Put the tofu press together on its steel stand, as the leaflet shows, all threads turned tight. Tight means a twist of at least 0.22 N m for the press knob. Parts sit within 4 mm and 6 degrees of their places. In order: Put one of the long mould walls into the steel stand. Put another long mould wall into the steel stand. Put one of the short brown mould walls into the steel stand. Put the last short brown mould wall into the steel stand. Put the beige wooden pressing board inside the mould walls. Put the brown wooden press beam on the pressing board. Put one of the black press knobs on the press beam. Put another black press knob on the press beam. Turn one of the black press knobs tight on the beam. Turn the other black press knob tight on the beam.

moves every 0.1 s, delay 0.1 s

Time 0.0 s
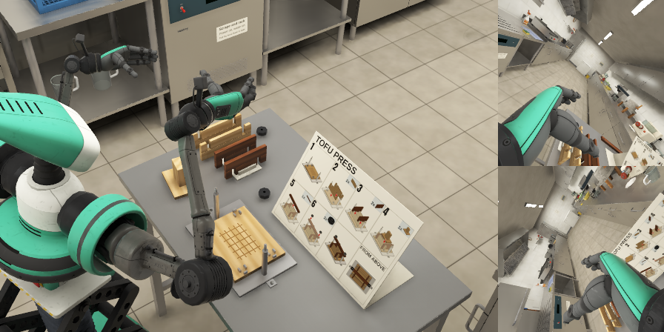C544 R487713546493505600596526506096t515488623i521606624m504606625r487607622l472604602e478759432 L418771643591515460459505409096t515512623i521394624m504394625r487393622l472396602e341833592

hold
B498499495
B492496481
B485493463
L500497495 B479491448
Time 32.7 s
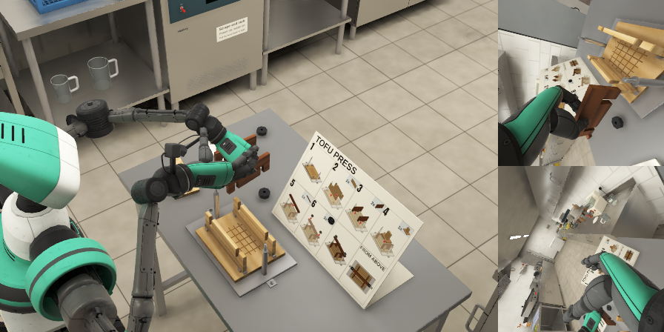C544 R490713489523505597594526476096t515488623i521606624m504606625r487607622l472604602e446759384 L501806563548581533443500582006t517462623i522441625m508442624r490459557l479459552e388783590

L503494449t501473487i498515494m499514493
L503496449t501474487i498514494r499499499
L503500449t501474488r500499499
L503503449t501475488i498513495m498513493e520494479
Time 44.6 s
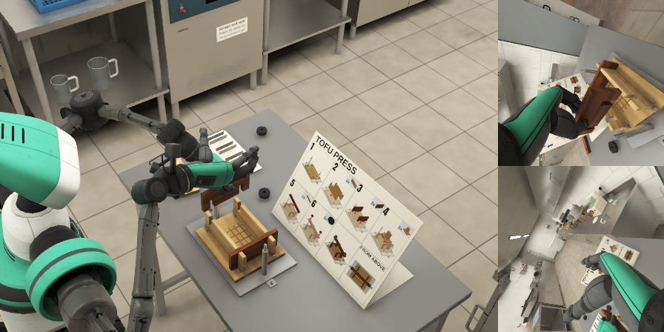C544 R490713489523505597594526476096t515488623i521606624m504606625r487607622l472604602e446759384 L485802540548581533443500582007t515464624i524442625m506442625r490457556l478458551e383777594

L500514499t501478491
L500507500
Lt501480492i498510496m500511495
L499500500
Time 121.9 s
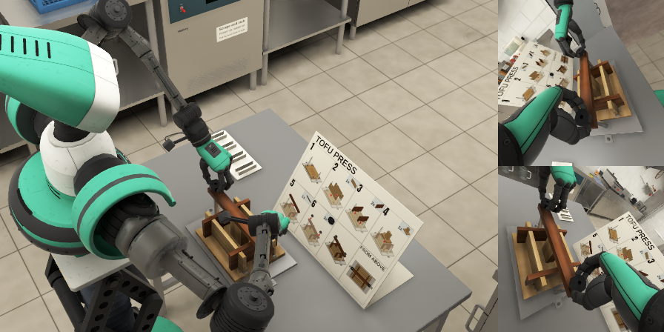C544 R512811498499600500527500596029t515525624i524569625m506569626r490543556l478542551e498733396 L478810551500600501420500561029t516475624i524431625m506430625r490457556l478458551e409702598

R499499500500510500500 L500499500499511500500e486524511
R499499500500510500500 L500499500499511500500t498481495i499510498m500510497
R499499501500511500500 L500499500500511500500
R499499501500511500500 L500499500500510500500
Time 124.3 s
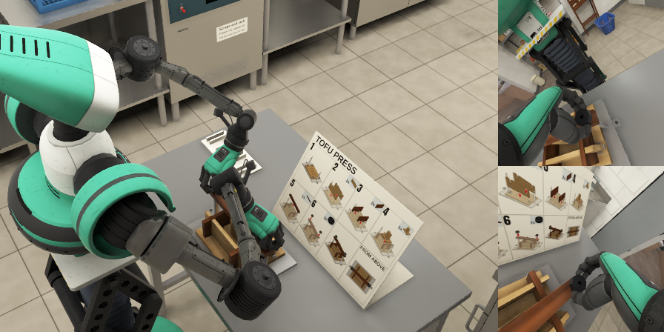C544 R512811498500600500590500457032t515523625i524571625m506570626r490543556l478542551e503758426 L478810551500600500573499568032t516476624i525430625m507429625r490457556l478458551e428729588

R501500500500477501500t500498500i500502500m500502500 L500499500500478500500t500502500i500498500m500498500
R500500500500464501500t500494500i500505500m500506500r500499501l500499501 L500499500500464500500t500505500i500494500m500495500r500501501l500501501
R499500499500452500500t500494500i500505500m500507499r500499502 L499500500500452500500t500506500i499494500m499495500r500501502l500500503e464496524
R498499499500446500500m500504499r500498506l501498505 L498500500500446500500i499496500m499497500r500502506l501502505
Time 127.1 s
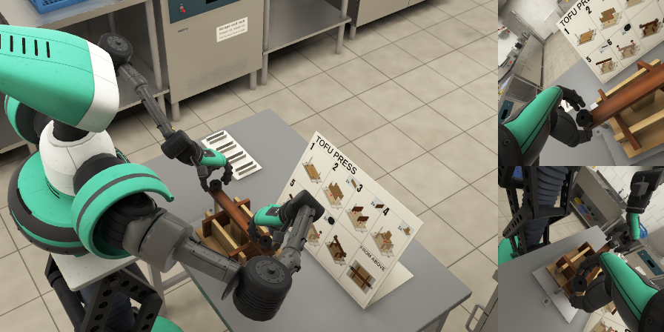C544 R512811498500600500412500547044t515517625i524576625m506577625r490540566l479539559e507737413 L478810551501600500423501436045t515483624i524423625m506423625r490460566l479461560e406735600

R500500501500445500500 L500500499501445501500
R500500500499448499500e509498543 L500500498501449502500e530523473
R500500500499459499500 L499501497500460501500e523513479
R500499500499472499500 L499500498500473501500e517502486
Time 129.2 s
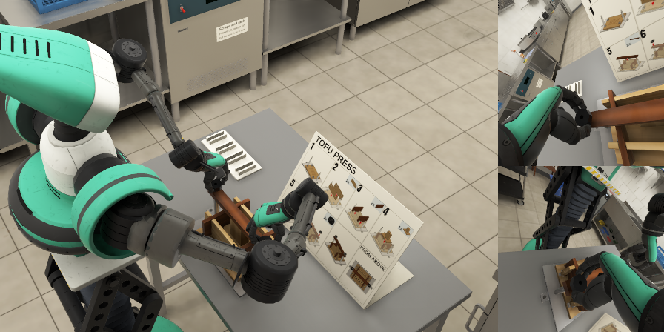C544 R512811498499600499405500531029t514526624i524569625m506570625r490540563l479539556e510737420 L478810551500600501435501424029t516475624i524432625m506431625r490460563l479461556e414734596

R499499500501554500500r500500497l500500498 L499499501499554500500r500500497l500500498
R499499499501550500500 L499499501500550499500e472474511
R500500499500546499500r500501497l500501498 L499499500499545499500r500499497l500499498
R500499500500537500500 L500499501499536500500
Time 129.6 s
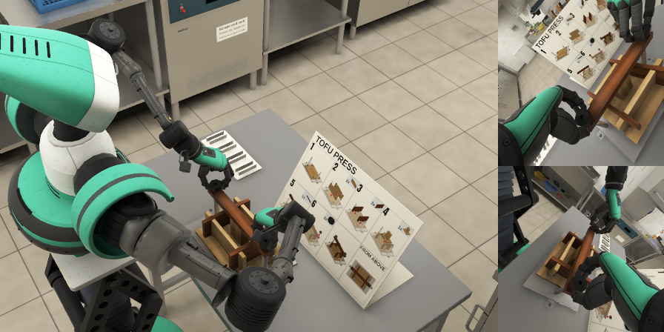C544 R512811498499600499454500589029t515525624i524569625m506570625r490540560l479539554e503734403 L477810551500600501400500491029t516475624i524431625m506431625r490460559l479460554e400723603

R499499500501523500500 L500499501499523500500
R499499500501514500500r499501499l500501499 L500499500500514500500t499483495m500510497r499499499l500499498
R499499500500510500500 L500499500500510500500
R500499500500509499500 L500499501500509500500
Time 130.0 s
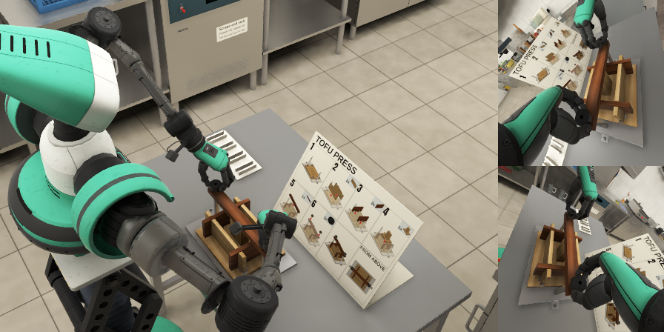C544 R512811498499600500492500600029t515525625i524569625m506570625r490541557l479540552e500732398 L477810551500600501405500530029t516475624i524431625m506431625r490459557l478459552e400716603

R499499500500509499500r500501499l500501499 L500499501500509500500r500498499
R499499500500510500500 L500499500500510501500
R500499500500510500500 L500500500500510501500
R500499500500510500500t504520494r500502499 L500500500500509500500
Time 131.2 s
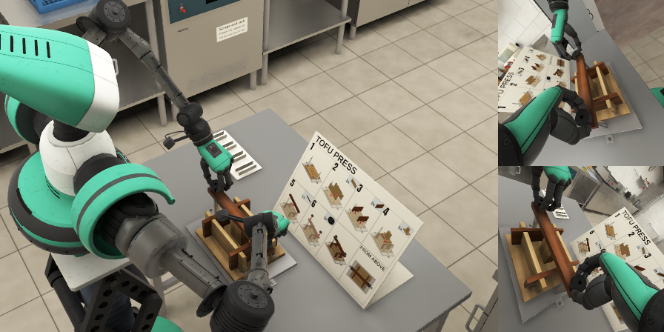C544 R512811498499600500535500594029t516525624i524569625m506570625r490543556l478542551e498732396 L478810551500600501426499567029t516475624i524432625m506431625r490457556l478459551e407707600

R499499500500510500500 L500499500500510500500
R499499500500511500500 L500499500500511500500
R500499500500511500500e501502501 L500499500500511500500e493519503
R500499501500510500500 L500499500500510500500
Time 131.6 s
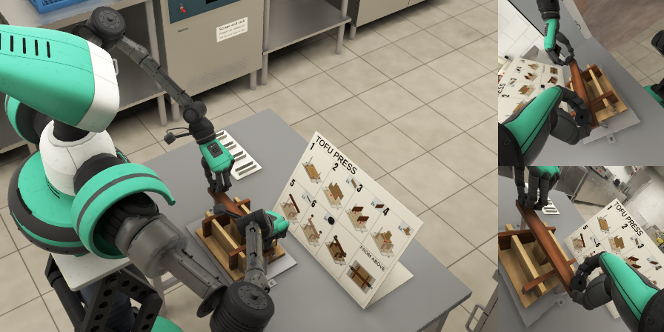C544 R512811498499600500549500587029t515525624i524569625m506570625r490543556l478542551e498734396 L478810551500600501437499578029t516475624i524432625m506431625r490457556l478459551e402716603

R499499501500510500500 L500499500500510500500e497515501
R499499501499520500500 L500499500500520500500
R499499501499537500500 L500499501500537500500
R500499501500550500500e513522529 L501499501499550500500
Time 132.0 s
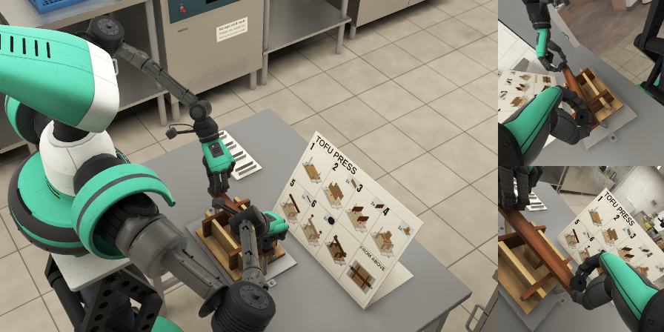C544 R512811498499600500565501576029t515525624i524569625m506569625r490543556l478542551e499736398 L478810551500600501454499589029t516475624i524432625m506431625r490457556l478459551e401724603

R500499501500555500500 L501499500499555500500
R500499501499555500500 L501499500500555500500t498482495
R501499501499555500500e509529549 L501499500500555500500e543504475
R501499501499549500500 L501499500500549500500
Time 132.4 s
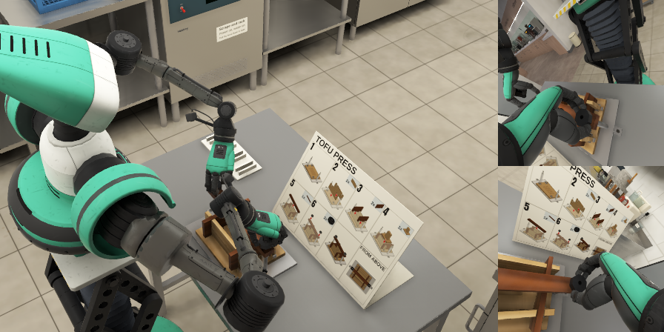C544 R512811498499600500600501510029t515525624i524569625m506569625r490543556l478542551e504747412 L478811551500600500528500596029t516475624i524432625m506431625r490457556l478459551e415731596

R500499501499537500500 L501498499501538500500
R500499500499523500500 L501498499501523500500
R500499500499511500500 L501498499501510500500
L500498500501503500500
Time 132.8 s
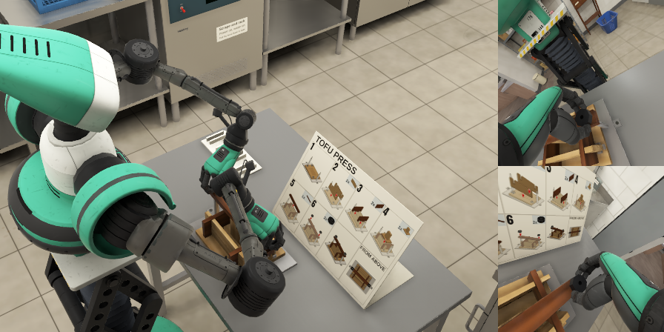C544 R512811498499600500591501458029t515525624i524569625m506569625r490543556l478542551e505755426 L478810551500600500573500569029t515475624i524432625m506431625r490457556l478459551e426732588

hold
hold
hold
R500499500500499500500t503516496i499492498m500494498 L501499499500499500500t499486497i499506499m500508498
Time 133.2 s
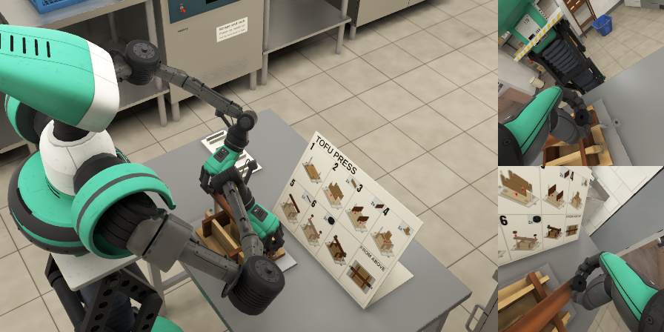C544 R512811498499600500588501453029t515525624i524569625m506569625r490543556l478542551e505756427 L478810551500600500576500565029t515475624i524432625m506431625r490457556l478459551e427732588

R500499500500498500500t501505499i500497499m500498499 L501499499500498500500t500495499i500502499m500503499
R500499500500496500500t500499500i500501500m500501500 L500499500500496500500t500501500i500499500m500499500e499496502
R500499500500493500500t500499500i500501500m500501500 L500499500500493500500t500501500i500499500m500499500
R500499500500486500500t500498500i500502500m500502500 L500499500500486500500t500502500i500498500m500498500
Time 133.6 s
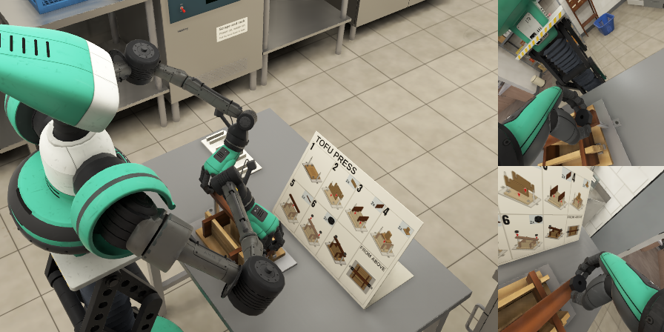C544 R512811498499600500589500455030t515524625i524570625m506570625r490543556l478542551e505755426 L478810551500600500575500566030t515476624i525431625m506430626r490457556l478459551e427731588

R500499500500477500500t500498500i500502500m500502500e502485482 L500499500500477500500t500502500i500498500m500498500
R500500500500464500500t500494500i500505500m500506500r500499501l500499501 L500500500501464500500t500505500i499495500m500495500r500501501l500501501
R499500500501452500500i500505500r500499502l501497503 L499500500501452500500t500505500i499494500m500495499r500500503e464497523
R498500499501446500500m500503500r500498506l500499504 L498500500500446499500i499496500m500497499r500501504l500501504
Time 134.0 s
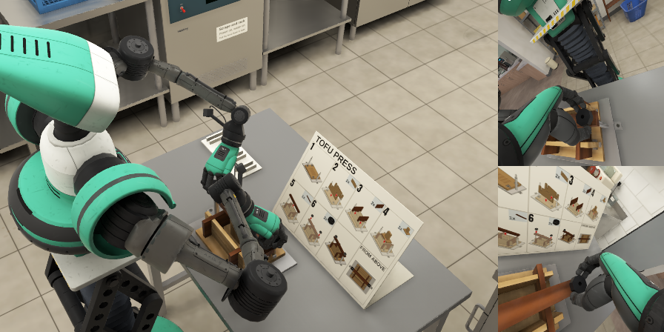C544 R512811498499600499599500488038t515520625i524573625m506573625r490543556l478542551e505750419 L478810551500600501548499588037t515479624i525427625m506426626r490457556l478459551e420731593

R499499498500446500500r500499504l500499503 L498500500500445499500r500503504l501501504e456490522
R499500498500448500500r500498506l500500506 L498500500500448500500r500502506l501501506
R499500498501451501500r500499505l501499504 L499500500500451500500r500500504e472483511
R501499499501460501500l501500504 L500500500499460499500r500499503l500500504e485475506
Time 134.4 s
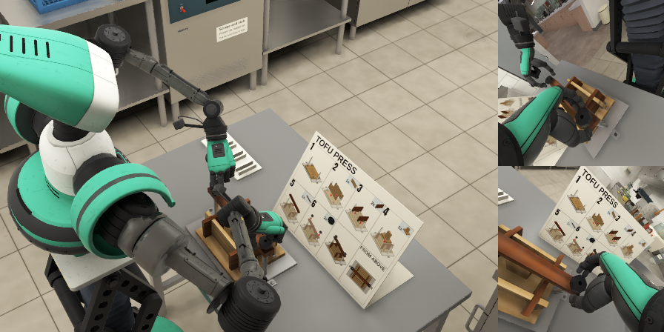C544 R512811498500600499579501562045t515517625i524576625m506576625r490541562l478539556e501738401 L478810551500600502472498596044t515482624i524423625m506423625r490460562l479461556e404727602

R502499500501471500500r500500502e497486491 L500500499499471499500r500500502l500500502
R501501499501478500500l500500501 L500500500500478500500
R501500500501480501500 L500500500500480500500
R500500499500481501500 L499500500500480500500e505482497
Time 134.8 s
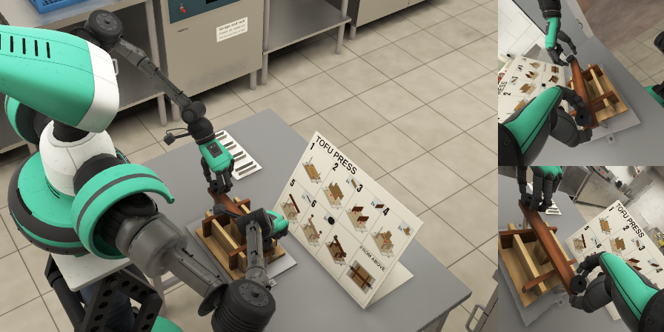C544 R512811498500600499541500591045t515517625i524577625m506576625r490540566l479539559e499732396 L478810551500600501431500572044t515483624i524423625m506423625r490459565l478461559e401717603

R501499499500479500500 L498500498500480501500r500500501e494504502
R500500499500475500500e502498501 L499499498500476501500e478530508
R500501500500472500500 L500500501500471500500
R500499501500471500500 L501499503501469499500
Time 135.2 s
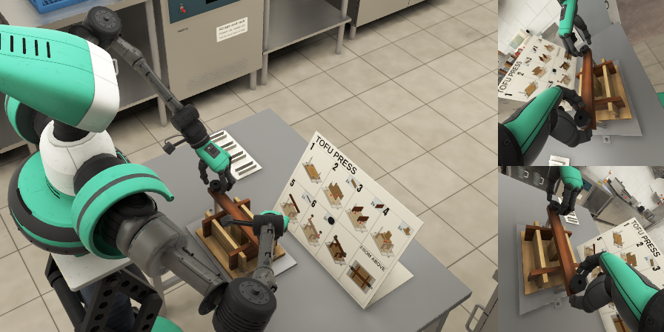C544 R512811497499600499510501599045t515516625i524577625m506576625r490540566l479539559e499731397 L477811550499600500412499548044t515483624i524423625m506423625r490460566l478461559e398718604

R500499501500467500500 L501499502501466499500
R500500500500460500500 L502499500501460499500
R500500500501454500500e515506526 L502500500500455499500
R500500500501450501500 L501500499500450500500
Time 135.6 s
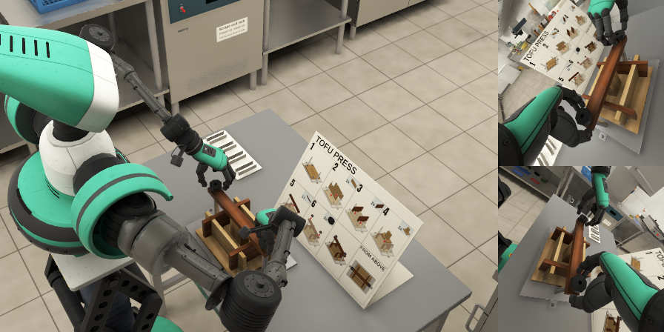C544 R512811498500600499470501595045t515516625i524577625m506576625r490540566l479539559e503733402 L477810551500600501400500506044t515483624i524423625m506423625r490460566l478461559e393732604

R501499501500447500500 L500500499500447500500e537525483
R500500501500445500500t500501500 L500500499501445500500e543522479
R500500500500444500500 L501500500501445501500e544521474
R500500500499445500500 L501500499501445501500
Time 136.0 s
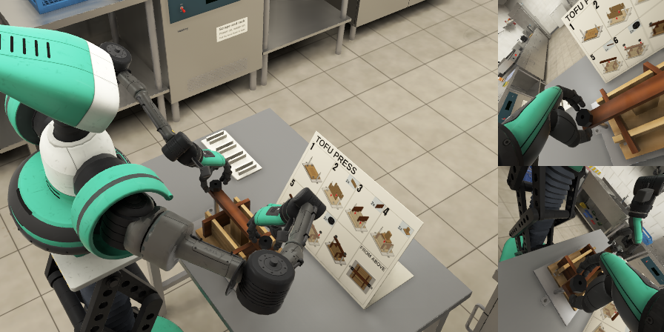C544 R512811498499600501408499540045t515517625i524577625m506576625r490540566l479539559e510736418 L478810551501600500429501429044t515483624i524423625m506423625r490460566l478461559e406742598

R501500500499448499500e508500544 L500501498501448501500e535518472
R500500500499458499500 L499501498500459501500e529504479
R500499500499470499500 L499500499500471501500e522494487
R500500500499484499500 L499499499500485501500
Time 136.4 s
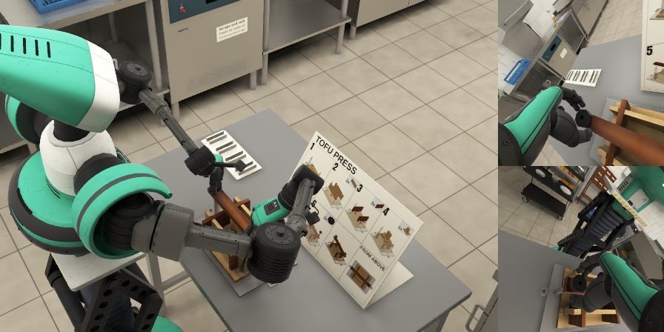C544 R512811498499600500405499469044t516517625i524577625m506576625r490540566l479539559e513737435 L478810551501600500494500400044t515483624i524423625m506423625r490460566l478461559e420749588

hold
L500500499500500501500
hold
hold
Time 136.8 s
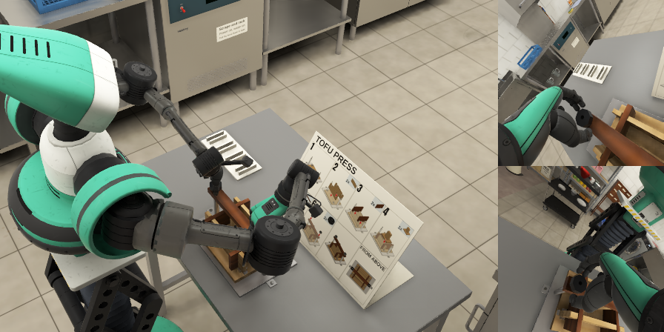C544 R512811498499600500410499456044t516517625i524577625m506576625r490540566l479539559e513736438 L478810551501600500508500400044t515483624i524423625m506423625r490460566l478461559e423747586

R500500500500501500500t499504500i500496500m500497500 L500500500500501500500t500497500i500503500m500503500e502495501
R500500500500502500500t499506500i500495500m500495500 L500500500500502500500t500495500i500505500m500504500e503492502
R500500500500502500500i500495500m500495500 L500500500500502500500i500505500m500504500e502492502
R500500500500503500500t500505500i500495500m500495500 L500500500500502500500t500496500i500505500m500504500e502492502
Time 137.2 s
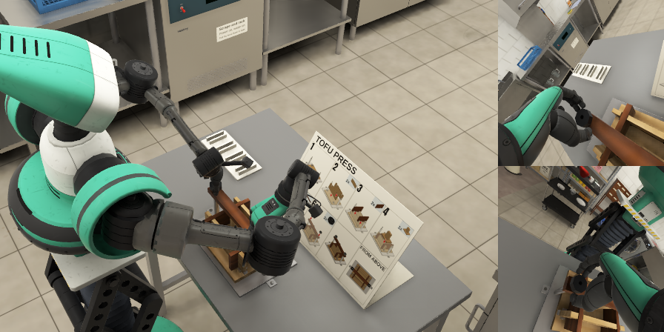C544 R512811498499600500410499457041t515519625i524575625m506575625r490540566l479539559e513736438 L478810551500600500507500400042t515481624i524425625m506425625r490460566l478461559e424746586

R500499500500505500500t500505500i500495500m501500500 L500499500500504500500t500496500i500505500m500504500
R500500500500507500500t500505500i499499500 L500500500500507500500i500505500m500504500
R500500500501513500500t501505499i499498499m500497499e500497491 L499500500500514500500t500501500i500501500m500500501
R500500499500522500500t502512497i499494499m499492498r500500498l500500498 L499500500500523500500t500493498i499504499m500502499r500500499l501500499
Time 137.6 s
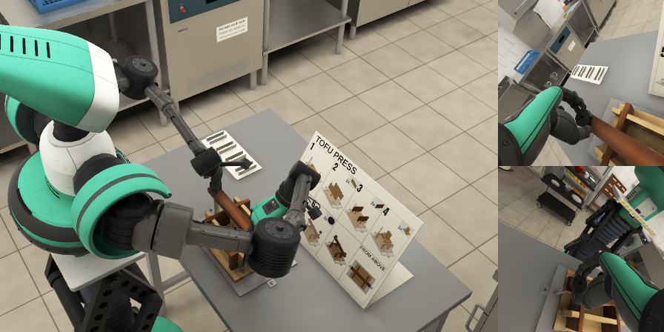C544 R512811498499600499407499463032t514524625i524570626m507573626r490540566l479539559e513737436 L478810551500600501500501400032t515477624i524430626m506430625r490460566l478461559e424743587

R499499499500536500500t503519494i499489497m499489496r500500497l501500497 L499500500500536500500t500485496i499507498m500506498r500500497l501500497
R499499499500548500500t503519494 L499500500500547500500t501479495i499509498m500509497
R499499499500554500500t504520494i498488497m500489497r500500497l501501497e490494454 L499499501500553500500t500481495m500507497r500500497
R499499499500555500500r500500497 L499499501500555500500t500481495i499509498m499508497r500500497l500500498
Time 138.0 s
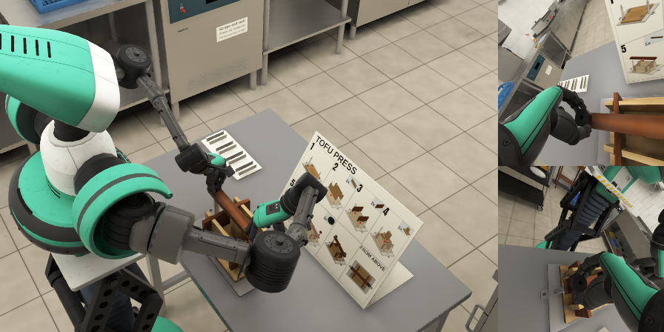C544 R512811498499600500401500512029t514526624i524569625m506570625r490540563l479539557e512736426 L478811551500600501452501412029t516476624i523432625m506431625r490460564l479461557e417737594

R499499499500555500500l500500498 L499499501499555500500l501500498
R499499499501554500500r500500497l500500498 L499499501499554500500r500500497l501499498e462476517
R500499499501550500500 L499499501499550499500t499481495r500500497l500499498
R500499499500546500500m499490497r500501497l500501498 L499499501499545499500e484472506
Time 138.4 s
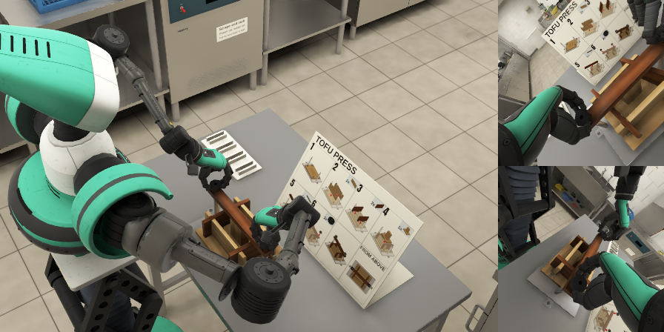C544 R512811498499600499439500579029t514526624i524569625m506570625r490540560l479540554e506733407 L478811551499600501404499473029t516475624i524431625m506431625r490460561l479460555e402727603

R499499499500537500500 L500499501500537500500t499482495r500499497l500500498
R499499500501524500500 L500499501500524500500
R500499500501515499500r499501499l500501499 L500499501499514500500i499510497l500499498
R500499500500511499500 L500499501499511500500
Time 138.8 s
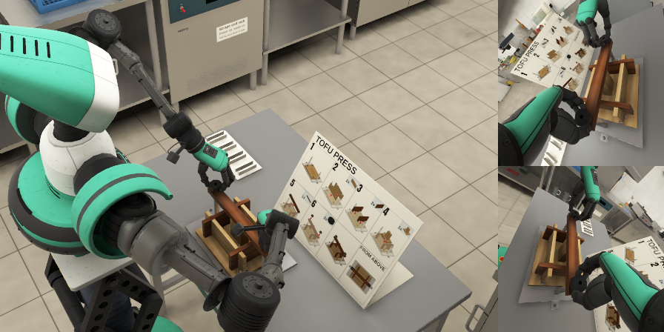C544 R512811498499600500488500599029t514526624i524569625m505569625r491541557l479541552e501731399 L477811551500600501403500526029t516474624i524431625m506430625r490459557l479460552e399717604

R499499500500510500500 L500499501500511500500t499482495r499499499
R499499500500510500500m500491497r500501499 L500499501500510500500
R499499500500510500500 L500499501500510500500
R499499500500510500500 L500499500500510500500
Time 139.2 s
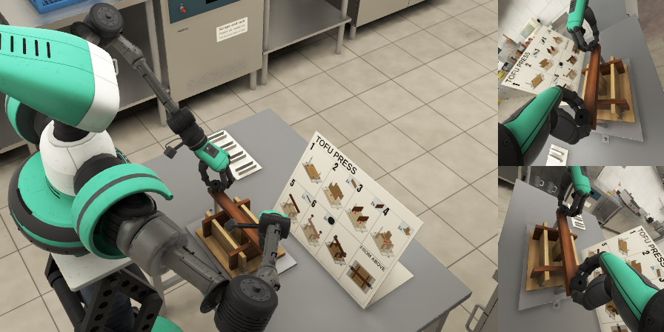C544 R512811498499600500504500600029t515526624i524569625m505569625r490542557l478542552e500730397 L477811551500600500409500541029t516474624i524431625m506430625r490458556l478459551e402712602

R500499500500511500500 L500499501500511500500
R500499500500511500500 L499500501500511501500e515480490
R500499500500511500500 L500499501500510500500i499510498m501509497r500499499e510491493
R499499500499510500500 L500499502501509500500
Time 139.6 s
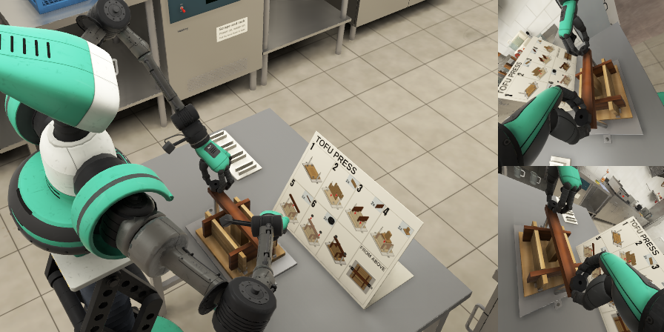C544 R512811498499600500520500598029t515526624i524569625m505569625r490542556l478542551e499731396 L477811551500600500417500555029t515474624i524431625m506430625r490458556l478459551e408703598

R499499500499510500500 L500499501500510500500e497508503
R499499500500510500500 L501499500500511500500
R499499500500510500500 L500499500499511500500
R500499500500510500500 L500499500499510500500
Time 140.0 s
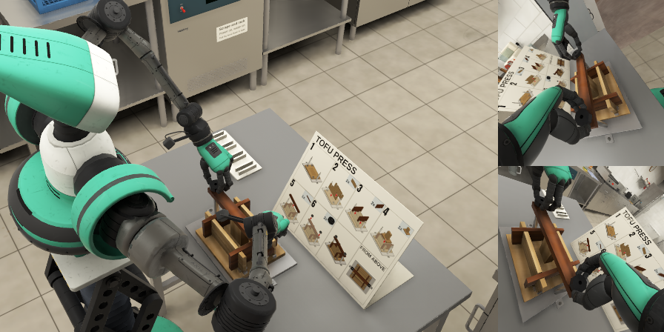C544 R512811498499600500534500594029t515526624i524570625m505569625r490542556l478542551e499731396 L478811551500600501425499567029t516475624i524431625m507430625r490457556l478459551e407706599

R500499500500510500500 L500499500500510500500
R499499500500510500500t502520494r500501499l500500499 L500499500500511500500
R500499500500510500500 L501499500500510500500
R500499501500510500500 L500499500500510500500
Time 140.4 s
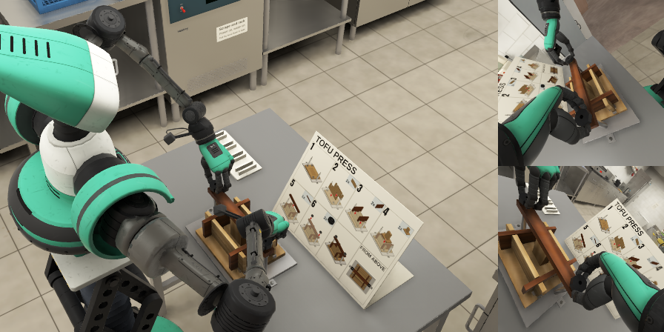C544 R512811498499600500548500588029t515526624i524569625m505569625r490542556l478542551e499732396 L477811551500600501436499577029t515475624i524432625m507430625r490457556l478459551e403715602

R500499500499510500500 L500499500500510500500
R500499500499517500500 L501499500500517500500
R500499501500534500500e509510516 L501499501500534500500e513519496
R500499501500548500500 L501499500499548500500
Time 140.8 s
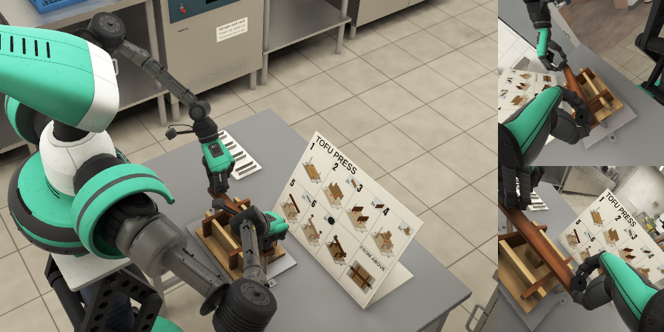C544 R512811498499600500563501578029t514526624i524569625m505569625r490543555l478542551e499734398 L477811551500600501452499587029t515475624i524432625m507430625r490457556l478459551e403721603

R500499501500554500500 L501499500499554500500e535515484
R501499501500555500500 L501499500499555500500
R501499501499555500500 L501499499500556500500e542505475
R500499500499551500500 L501498499500551500500
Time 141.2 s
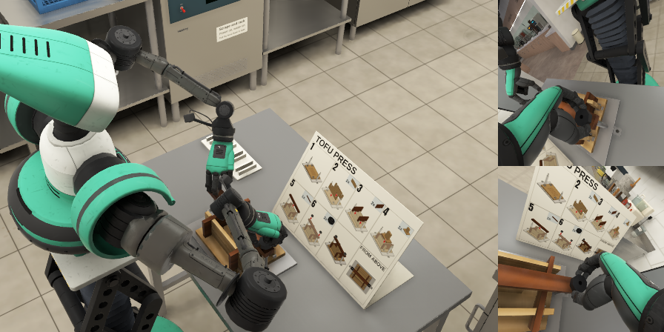C544 R512811498499600501599501514029t514525624i524569625m505569625r490543555l478542551e505744412 L478811551501600500523500597029t515474624i524431625m507430625r490457556l478459551e415728597

R500498500499540500500e503518535 L501498499500540501500
R500498500499527501500 L501498499501527501500
R500498500499513500500 L500498499501513500500
hold
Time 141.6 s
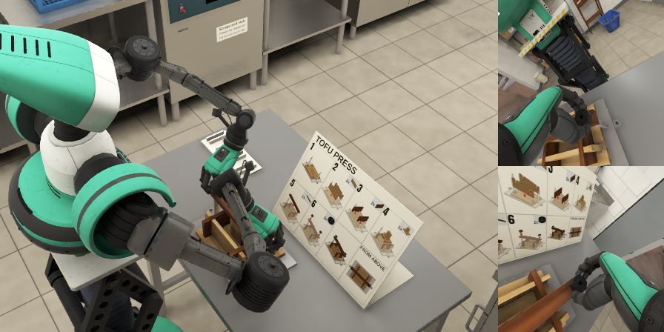C544 R512811498499600500590501456029t513525624i524569625m505569625r490543555l478542551e507752427 L478811551500600500574500567029t515474624i524431625m507430625r490457556l478459551e428729588

R500499500500500500500
hold
Rt502513497i499494498m500495498 Lt500489498i499506499m499506499
R500499500500499500500t500502500i500499500m500499500 L500499499500499500500t500498500i500501500m500501500
R500499500500497500500t500499500i500501500m500501500 L500499499500498500500t500501500i500499500m500499500
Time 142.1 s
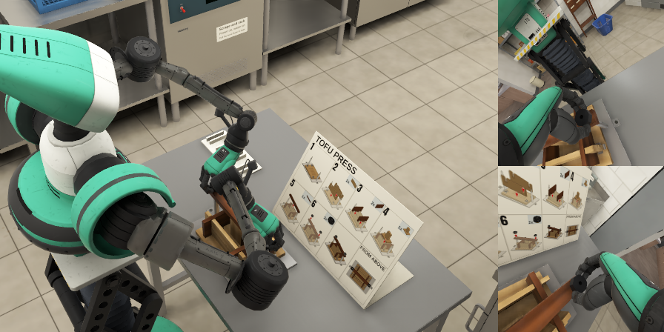C544 R512811498500600500588500453029t513525624i523569625m505569625r490543555l478542551e507753428 L478811551500600500576500565029t515475624i524431626m507430625r490457556l478459551e428729588

R500499499500495501500t500499500i500501500m500501500 L500499499500495500500t500501500i500498500m500498500
R500499499500491501500t500499500i500502500m500502500 L500499499500491500500t500501500i500498500m500498500e496497504
R499499500500484500500t500498500i500503500m500503500 L500500500500484500500t500502500i500498500m500497500
R500500500500474500500t501493500i500506500m500506500r500498502l500499502 L500500501500474500500t500506500i499493500m500495500r500501502l500501502
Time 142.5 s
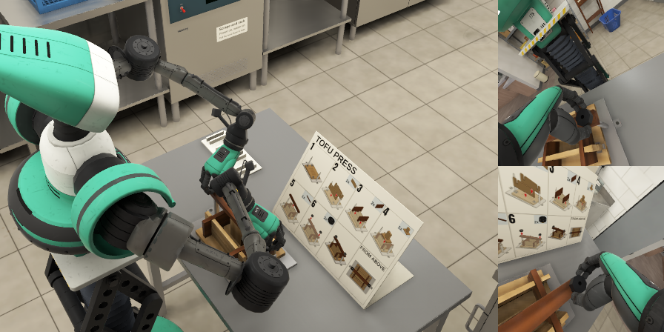C544 R512811498499600500593501463034t513522625i524571625m505571625r490543555l478542551e507751426 L478810551500600500569499573034t515477625i525429626m507428625r490457556l478459551e427729589

R499500500501460500500t501494500m501505500r500499503l500499503 L499500500500460500500r500501504l500501503e473498520
R499500499501450500500t501496500r500498507l501498506 L498500500500450500500m500498500r500503505l501503504
R498499498500445500500t501499500l501500504 L498499500500446500500i500500499r500501506l501501505e458491524
R498499498500445500500r500499503l501500502 L499499500500446500500
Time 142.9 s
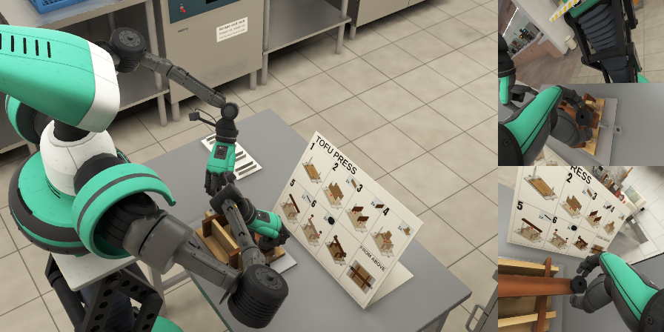C544 R512811498499600499597501523045t514517625i524577625m506577625r490541561l478540555e505744413 L478811551500600501514499599045t515483625i524422626m507423625r490460560l479461555e416728596

R499499499501447500500r500500502l500500502e486472464 L499500500500447500500i500501500r500499503l500500503e465483514
R501499499501453500500r500500502 L499500500500452500500r500500502
R502499499501468500500 L500499500500468499500r500500502l500500502
R501500500501482501500r500500502l500500502 L500500500500482499500
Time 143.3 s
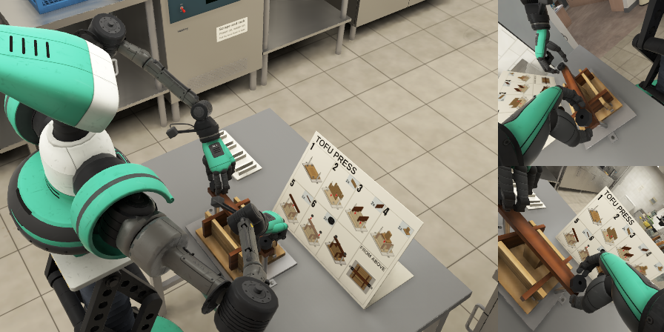C544 R512811498500600499558501582045t515516625i524577625m506577625r490541564l478540558e500734399 L478810551500600501445499584045t515483625i524423626m507423625r490460565l478461558e403720603

R501500500501488501500r500500502 L500501500500488500500r500500501e503485498
R500500500501489500500e500494499 L499500500500490500500
R500500499500490500500l501499501 L499500500500490500500
R500498500500490500500 L500499500500490500500
